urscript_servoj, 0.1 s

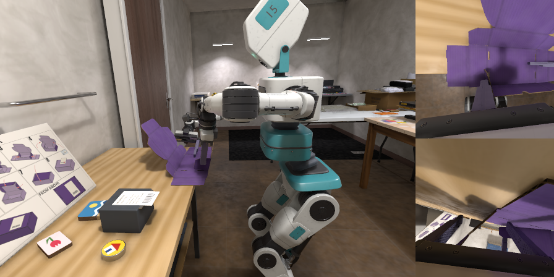R joints 59 42 -72 72 139 -58 86, 539 -73 825, 4 92 -39, -99 -1 -10, 128. L joints 100 49 -101 124 88 -69 85, 404 125 857, 15 -21 -96, 14 -96 24, 0. Torso joints 281. Base. Camera 295 1005 1206, 9 -96 -27, -100 -8 -4
servoj([1.0344, 0.7267, -1.2604, 1.2500, 2.4231, -1.0136, 1.4957]) # right
rq_move(1) # right
servoj([1.7469, 0.8526, -1.7680, 2.1655, 1.5361, -1.2051, 1.4849]) # left
rq_move(255) # left
set_torso([0.281])
set_base([0.000, 0.000, 0.0000])

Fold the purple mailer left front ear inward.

servoj([1.0258, 0.7319, -1.2695, 1.2590, 2.3928, -0.9912, 1.4683]) # right
rq_move(0) # right
servoj([1.6841, 0.8866, -1.7215, 2.1120, 1.6098, -1.0904, 1.3771]) # left
set_base([0.000, 0.000, -0.0002])
